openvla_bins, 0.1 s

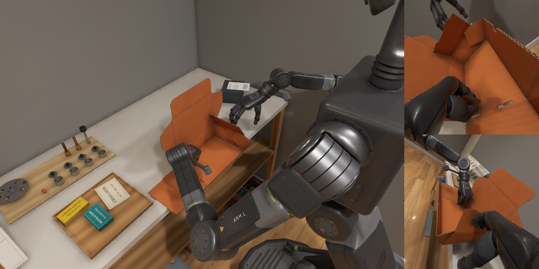R 178 -50 1124, -16 79 59, -95 5 -32, 85, tips 15 -3 125, 21 96 125, 4 97 125, -12 97 122, -27 96 107. L -46 127 1095, -17 61 77, -45 65 -61, 0, tips 18 -38 124, 23 -50 125, 5 -49 124, -12 -48 121, -27 -50 108. Base. Camera 1639, -5 -76 -64

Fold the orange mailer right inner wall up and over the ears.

128 128 128 128 128 128 228 128 128 128 128 128 128 128 128 128 128 128 128 128 128 128 128 128 128 128 128 128 0 128 128 128 128 128 128 128 128 128 128 128 128 128 128 128 128 128 128
